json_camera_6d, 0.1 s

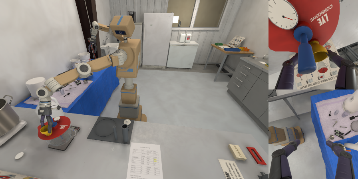R -530 -486 1418, -16 96 22, -89 -24 38, 75, tips 0 -46 146, 0 45 147. L -562 251 712, -5 100 8, 87 8 -48, 50, tips 0 45 146, 0 -21 146. Base. Camera 807, -1 -83 -56
{"right": {"position": [-0.530, -0.486, 1.418], "rotation": [-0.422, 0.137, -0.896, -0.892, -0.243, 0.382], "gripper": 0.075, "thumb": [0.000, -0.046, 0.146], "index": [0.000, 0.045, 0.147]}, "left": {"position": [-0.562, 0.251, 0.712], "rotation": [0.487, -0.047, 0.872, 0.872, 0.080, -0.483], "gripper": 0.050, "thumb": [0.000, 0.045, 0.146], "index": [0.000, -0.021, 0.146]}, "base": [0.000, 0.000, 0.000]}

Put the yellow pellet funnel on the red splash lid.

{"right": {"position": [-0.530, -0.486, 1.417], "rotation": [-0.422, 0.137, -0.896, -0.892, -0.242, 0.382], "gripper": 0.074, "thumb": [0.000, -0.046, 0.146], "index": [0.000, 0.045, 0.147]}, "left": {"position": [-0.562, 0.249, 0.710], "rotation": [0.487, -0.049, 0.872, 0.872, 0.081, -0.483], "gripper": 0.035, "thumb": [0.000, 0.031, 0.145], "index": [0.000, -0.002, 0.140]}, "base": [0.000, 0.000, 0.000]}
